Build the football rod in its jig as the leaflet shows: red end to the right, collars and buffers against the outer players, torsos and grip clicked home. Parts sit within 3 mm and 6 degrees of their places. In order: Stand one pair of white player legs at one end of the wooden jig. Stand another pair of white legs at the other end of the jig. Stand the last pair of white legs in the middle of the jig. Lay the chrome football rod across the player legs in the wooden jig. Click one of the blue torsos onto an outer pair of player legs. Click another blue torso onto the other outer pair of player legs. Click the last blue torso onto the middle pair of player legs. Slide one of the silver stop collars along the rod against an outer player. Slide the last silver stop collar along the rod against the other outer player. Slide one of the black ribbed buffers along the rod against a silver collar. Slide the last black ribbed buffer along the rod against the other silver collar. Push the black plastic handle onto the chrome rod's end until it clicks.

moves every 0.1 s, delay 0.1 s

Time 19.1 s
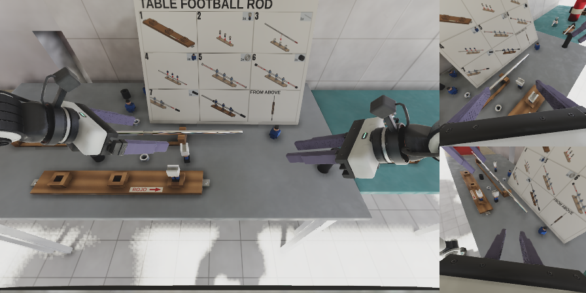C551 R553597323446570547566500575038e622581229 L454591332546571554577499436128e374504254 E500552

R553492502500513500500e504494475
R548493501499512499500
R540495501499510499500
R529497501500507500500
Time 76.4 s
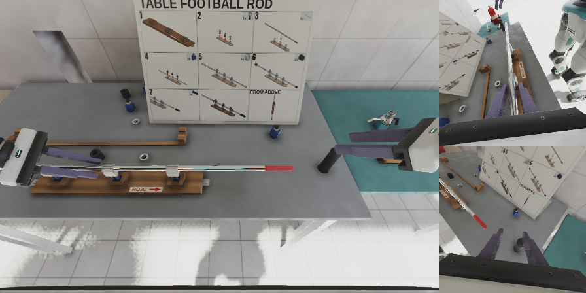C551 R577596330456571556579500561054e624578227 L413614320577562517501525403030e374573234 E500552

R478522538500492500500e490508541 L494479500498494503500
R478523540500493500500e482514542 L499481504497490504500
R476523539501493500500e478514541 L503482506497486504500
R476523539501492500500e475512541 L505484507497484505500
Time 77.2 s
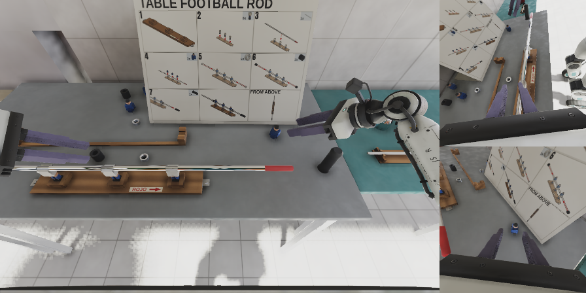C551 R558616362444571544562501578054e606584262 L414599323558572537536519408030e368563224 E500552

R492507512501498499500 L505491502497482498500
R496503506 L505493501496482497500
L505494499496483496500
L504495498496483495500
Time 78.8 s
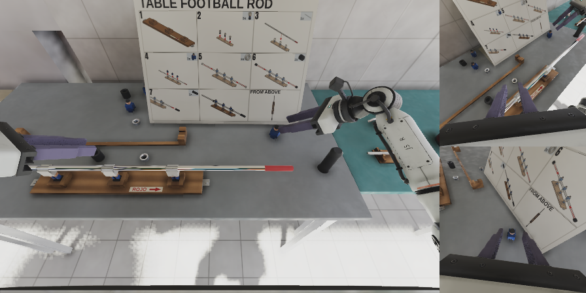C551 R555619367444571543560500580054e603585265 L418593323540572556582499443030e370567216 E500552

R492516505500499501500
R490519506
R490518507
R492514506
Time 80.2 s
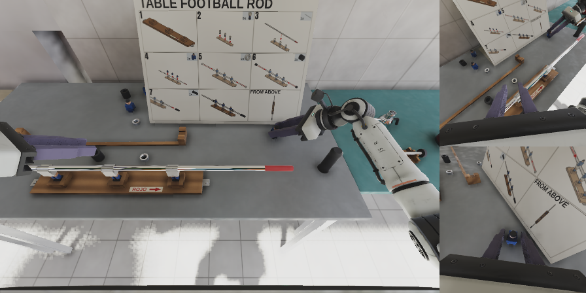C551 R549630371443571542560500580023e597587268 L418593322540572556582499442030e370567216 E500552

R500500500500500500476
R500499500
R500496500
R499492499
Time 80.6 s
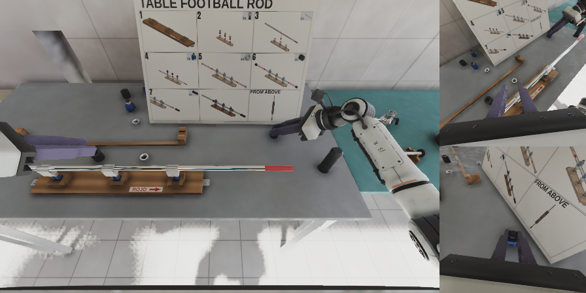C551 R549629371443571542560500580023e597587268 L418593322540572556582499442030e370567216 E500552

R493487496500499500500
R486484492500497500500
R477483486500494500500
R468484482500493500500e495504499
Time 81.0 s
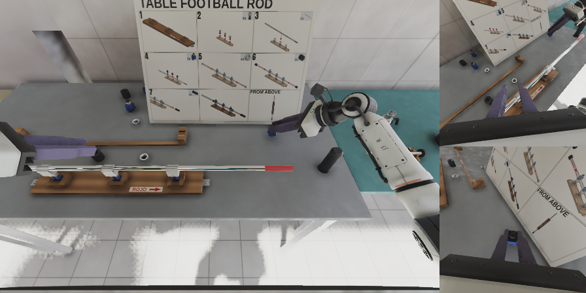C551 R543622367441571540556500583023e598586268 L418593322540572556582499442030e370567216 E500552

R461486478500492500500
R457487475500490501500
R456487474499490501500
R456487474499490500500
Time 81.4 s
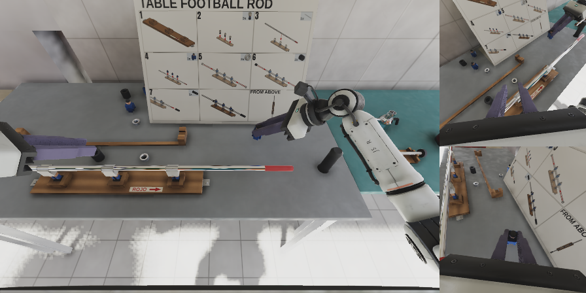C551 R525617356436571531544500590023e595588268 L418593322540572556582499442030e370567216 E500552

R456487475500490500500
R457488475500490500500e484505506
R456488474500491501500
R456487474500491501500
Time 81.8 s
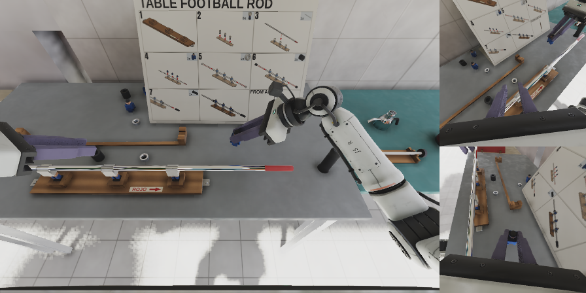C551 R506611345433571522531500595023e589590271 L418593322540572556582499443030e370567216 E500552

R457487474500490500500
R457488474500490500500
R457488475499490500500
R457487475499490500500
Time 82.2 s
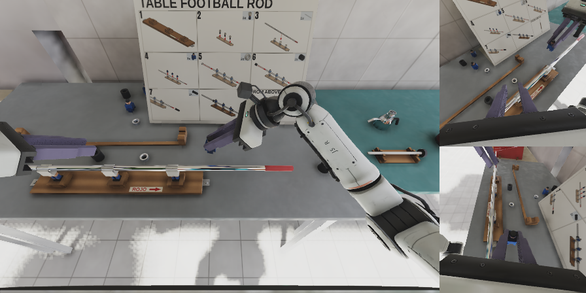C551 R486605333430571511516500599023e580589276 L418593322540572556582499443030e370567216 E500552

R458488475500491501500e473499509
R460490476500492501500e473500507
R467494480500493500500e477499506
R475499485500494500500
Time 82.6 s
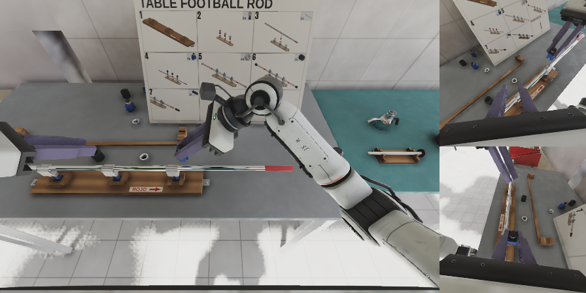C551 R469601323429571502504500600023e569588280 L418593322540572556582499443030e370567216 E500552

R484504490500496501500
R492507495
R497507498
R499506499
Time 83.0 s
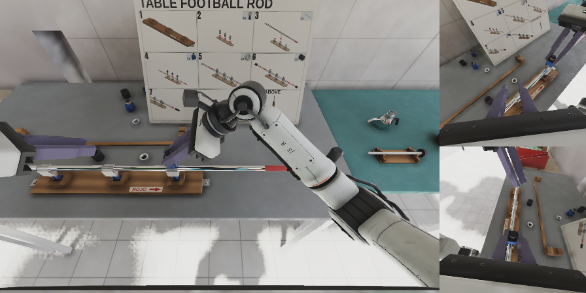C551 R464603320429570500500500600023e566589279 L418593322540572556582499443030e370567216 E500552

hold
hold
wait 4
R500501500502499499500
R500503499504499499500
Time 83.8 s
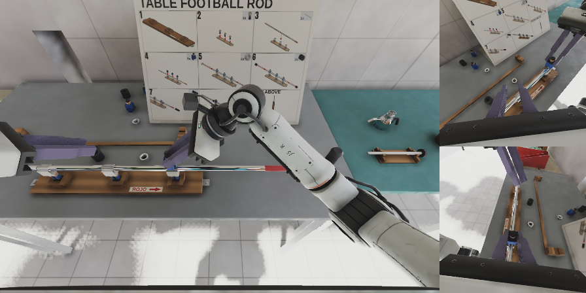C551 R464604320429570500500500600023e566589279 L418593322540572556582499443030e370567216 E500552

R500504497505500500500
R500504497505500500500
R500504498505500500500
R500503498504499500500
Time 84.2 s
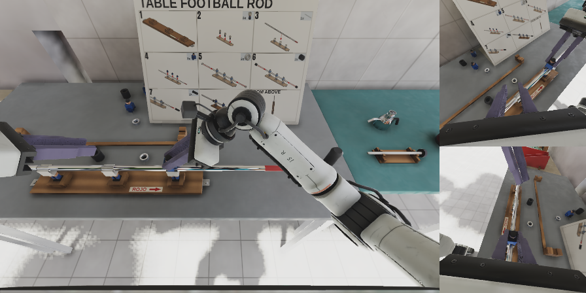C551 R464606319429571505499492600023e568591277 L418593322540572556582499442030e370567216 E500552

R500503498502499500500
R500503500501500500500
R500502502
R500501503
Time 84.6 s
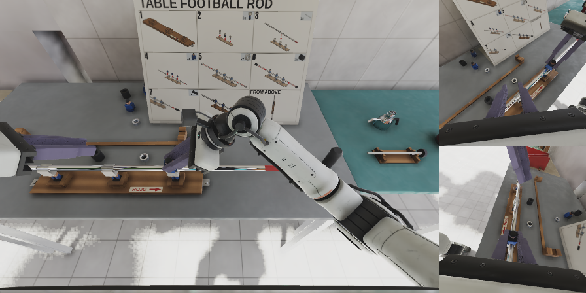C551 R464607319429570507499489599023e569592276 L418593322540572556582499443030e370567216 E500552

R500500503496500500500
R499501503491500500500
R500502503490500500500
R500503502494500500500
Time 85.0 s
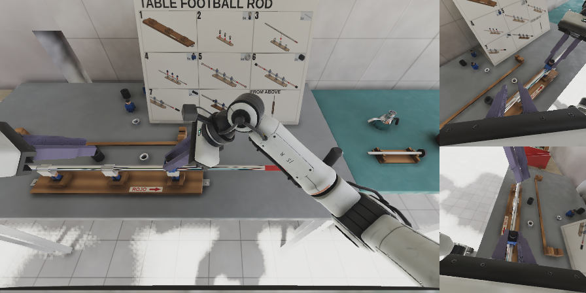C551 R464608320429571500499498600023e566590278 L418593322540572556582499443030e370567216 E500552

R500503500
R500504500
R500506500
R501508500
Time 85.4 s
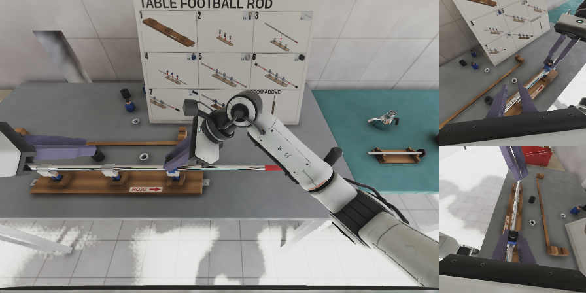C551 R464609320429571498499501600023e566590278 L418593323540572556582499442030e370567216 E500552

R501510500
R501512500
R501514499
R500515500
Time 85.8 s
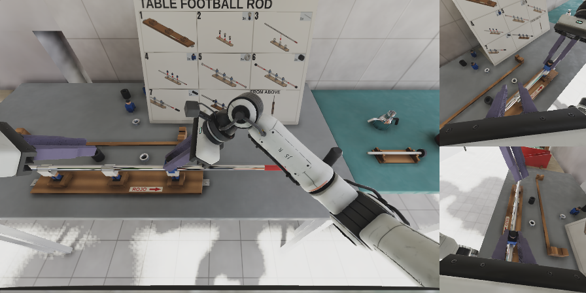C551 R464609320428570498498501600023e567590278 L418593323540572556582500442030e370567216 E500552

R501516500
hold
R501514500
R501512500
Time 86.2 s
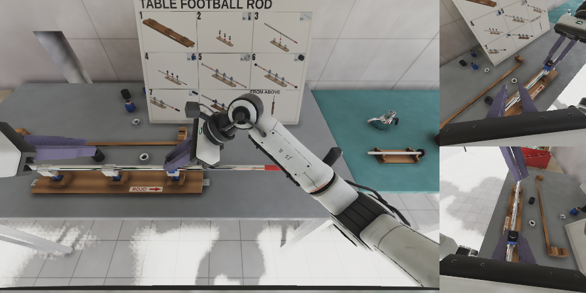C551 R464609321428569499498500600023e567591278 L418593323540572556582500443030e370567216 E500552

R501510500
R501507500
R501505500
R501503500
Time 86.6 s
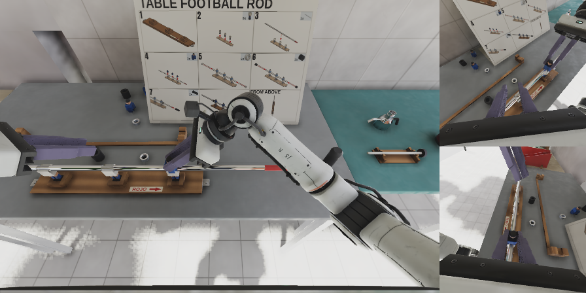C551 R464609320429570498499501600023e567590278 L418593323540572556582499443030e370567216 E500552

R501501500
R501500500 L500500500
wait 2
R501500499500500499515
hold
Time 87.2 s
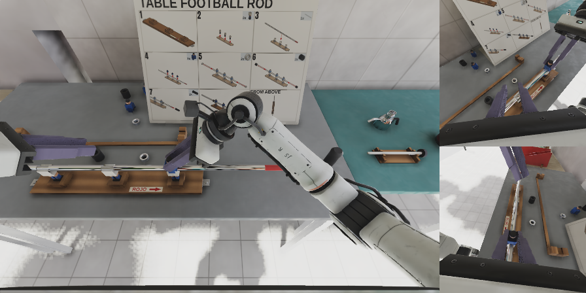C551 R464609320429570498499501600023e567590278 L418593322540572556582499442030e371567216 E500552

hold
R501500500
hold
hold
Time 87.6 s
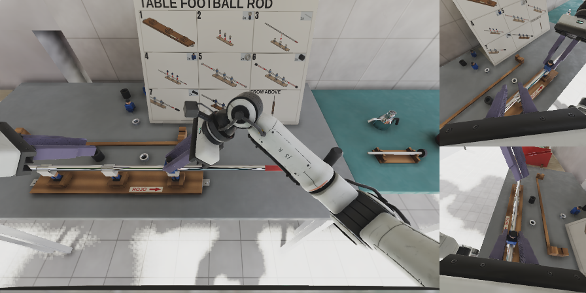C551 R464609320429571498499501600038e567590278 L418593322540572556582499442030e370567216 E500552

R500499500 L500501501500500500532
R501496500 L499502506500499500500
R503492500e499500500 L498504513500497500500
R507487500 L496507524500495500500
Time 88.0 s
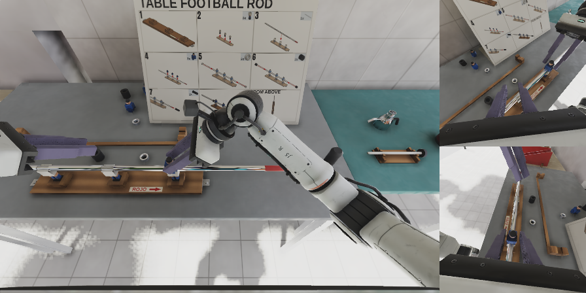C551 R465608320430571498499501600038e567590279 L418594324539572557583499444047e370565218 E500552

R511482500500501500500 L495510534501493500500e494489525
R519481501500503500500 L493513542501491500500e497493531
R526482501500505500500 L491514547501490500500e504506536
R535487501499507500500 L491515550501490500500e513521539
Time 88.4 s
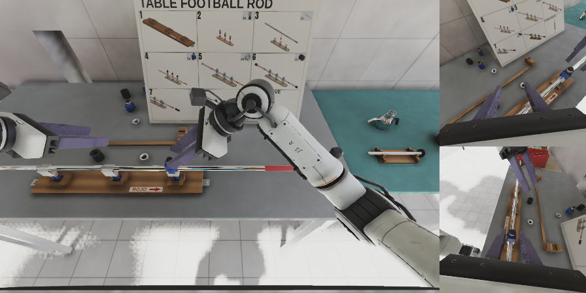C551 R471600320430571501502501600038e572589279 L415599340533572561588499453062e369563231 E500552

R543492501499510500500 L492516551501490500500e521529540
R549495501500512500500 L493516552501490500500
R552496501500512500500 L493515551501489500500
R553497502500513500500e537502474 L493515551501489500500
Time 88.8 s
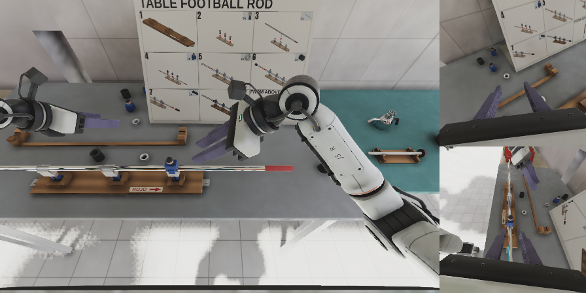C551 R491596321431571513518501598038e588590271 L412606363524572565594499467062e379574250 E500552

R553498502500513500500e535501472 L492516551501489500500
R553498502500513500500e535498470 L492516551501489501500
R554498501500513500500e534494469 L492515551501489501500
R554498501499513500500e532492468 L493514546502490500500
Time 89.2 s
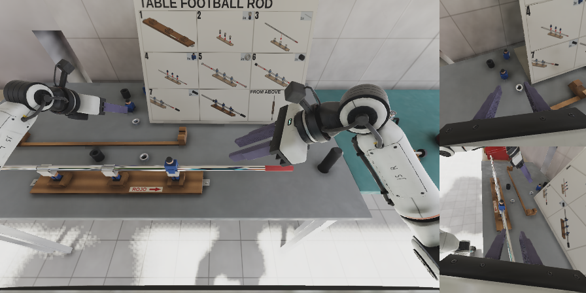C551 R515595322434571527538500592038e604589257 L408613385513572569598500482062e392577268 E500552

R553498502499513499500e530490467 L494512539502492500500
R553497501500513499500e527489465 L496509528501494501500
R554497501500514500500e524489463 L498506518500496501500
R554498501500514500500e520489464 L500503509
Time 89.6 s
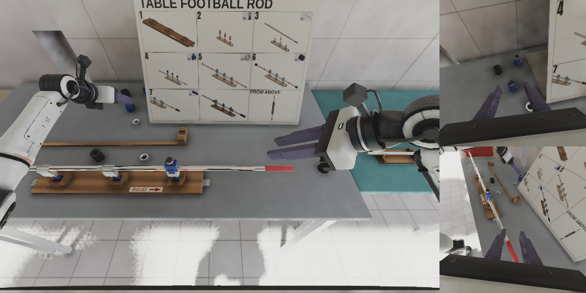C551 R539594322441571539556501583038e617585241 L405618400505571570600500493062e402575279 E500552

R554498501500513499500e515490466 L500501503501499500500
R555498501500513499500e509493468
R554498502500513500500e505496472
R549498502500512500500e501499478
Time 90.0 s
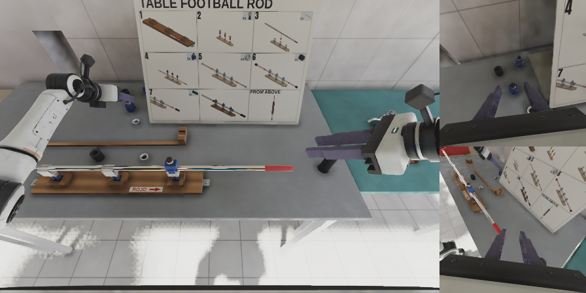C551 R564592323451571551572500569038e621581226 L405618402504571571600500494062e402575279 E500552

R542498501500511499500
R531499500499508499500
R520500500499505500500
R510501501500503500500
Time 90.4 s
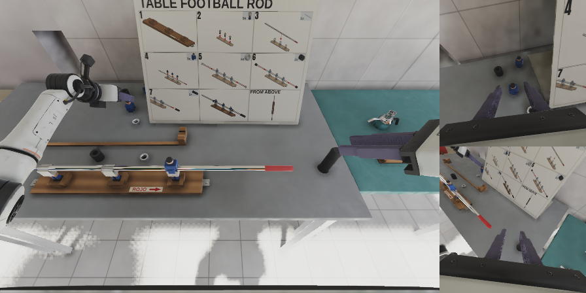C551 R580591323458571557581501559038e621581221 L405618402504570571600500494062e402575279 E500552

hold
hold
hold
hold
hold
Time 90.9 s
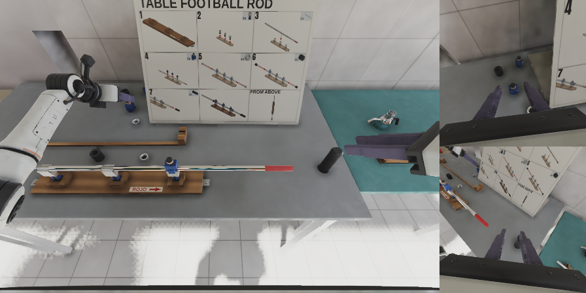C551 R581592323459571557582500557038e621582221 L405618402504570571600500494062e402575279 E500552

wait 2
L500505503
L500510506
L500515509
L500518511499500500500
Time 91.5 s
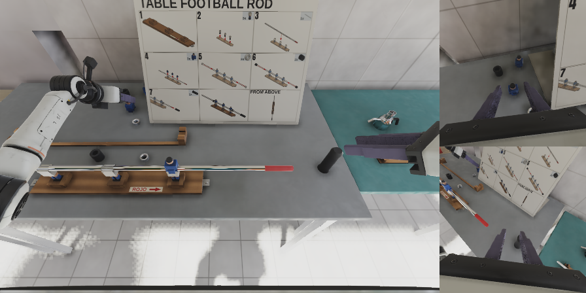C551 R581592323459571557582500557038e621582221 L405622404504571571600500494062e405574281 E500552

L501517511
L500515509
L500511506
L500506504
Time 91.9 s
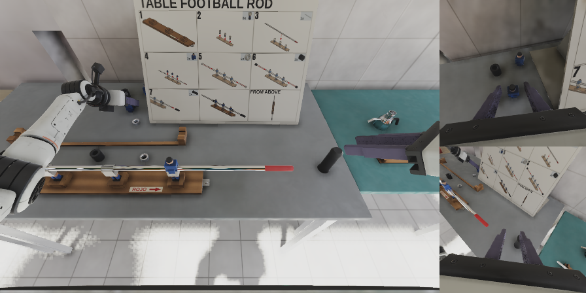C551 R581592323459571557582500557038e621582220 L405629408505571570600500494062e411571287 E500552

hold
hold
L499500500500500500460
L499500500500500500460
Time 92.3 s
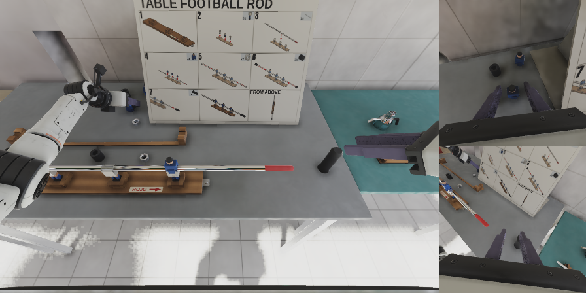C551 R581592323459571557582500557038e621582221 L405630408504571570600500494062e412570288 E500552

L500499500500500500460
L500500500500500500460
L500501500500500500461
hold
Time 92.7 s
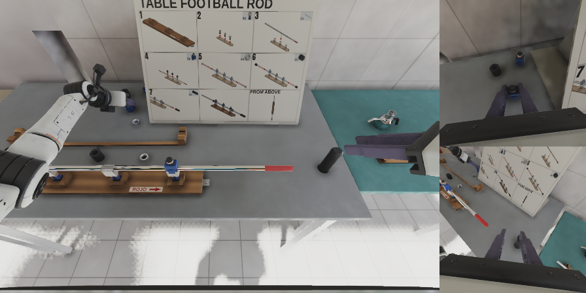C551 R581592323459571557582500557038e621582221 L405629409504571570600500494031e412570288 E500552

L500500500
L500497499
L499493498
L497487493
L495484485
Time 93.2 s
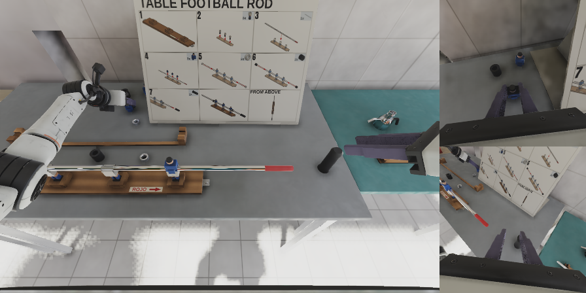C551 R581592323459571557582500557038e621582220 L405627408504571570600500494031e409572285 E500552

L491483473500499500500
L488483464
L485484457
L484485453500500499500e466508457
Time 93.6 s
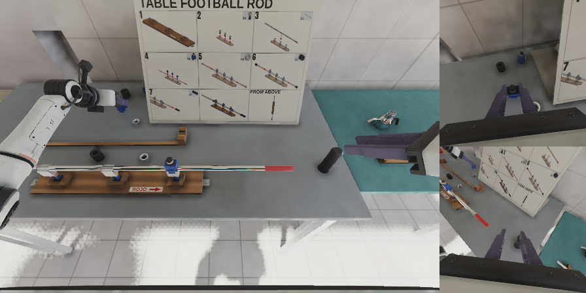C551 R581592323459571557582501557038e621582221 L401620395503571571600501495031e394577270 E500552

L483486452500499499500
L483487451
L483487451499499500500
L483486451
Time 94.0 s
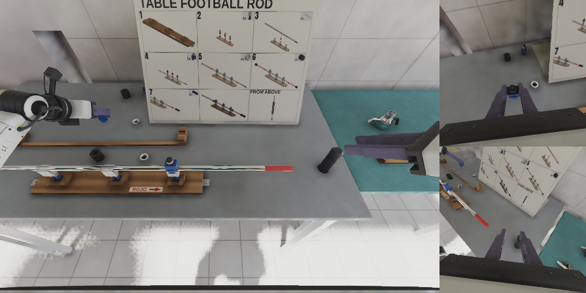C551 R581592323459571557582501557038e621582221 L393613373502570571600500497031e380576249 E500552

L483486451
L483487452500499499500e474471452
L485487455e483476455
L487487459e496494459
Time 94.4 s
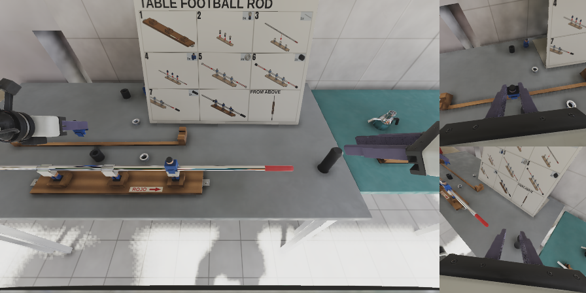C551 R581592323459571557582501557038e621582221 L386607352501570571600500498031e369565228 E500552

L486488458499499500500e506510459
L483488455e511514457
L483491457e514513460
L485496464500499500500e514510467
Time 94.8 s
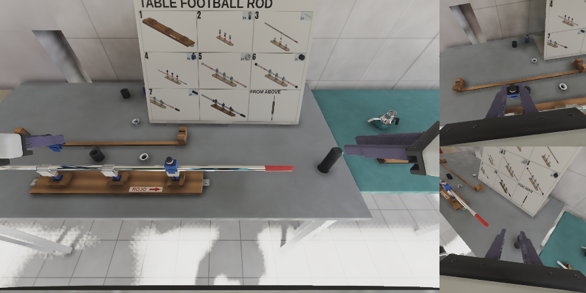C551 R581592323459571557582501557038e621582221 L380602332501571571600500499031e374570210 E500552

L489501475500498500500e512508476
L493506485
L496508493
L498507498
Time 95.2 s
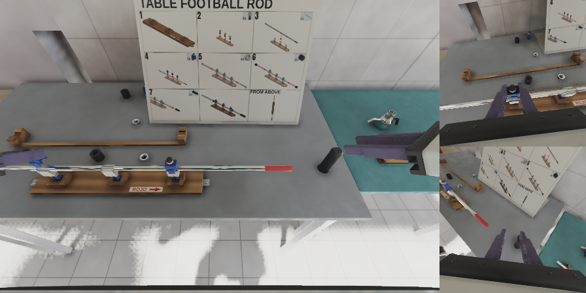C551 R581592323459571557582500557038e621582221 L377603323500571571600500500031e378573202 E500552

L499504500
hold
hold
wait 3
L500501499502500500500
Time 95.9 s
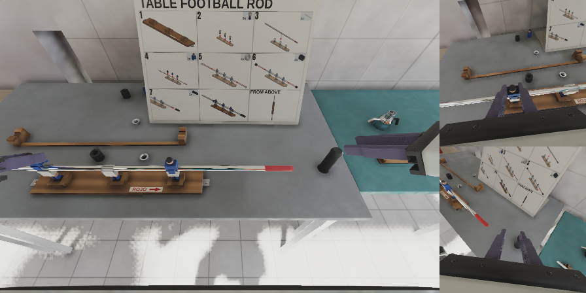C551 R581592323459571557582500557038e621582220 L376604322500571571600500500031e378574202 E500552

L500503498503500501500
L500503498504500501500
L500503498505500500500
L499504498505500500500
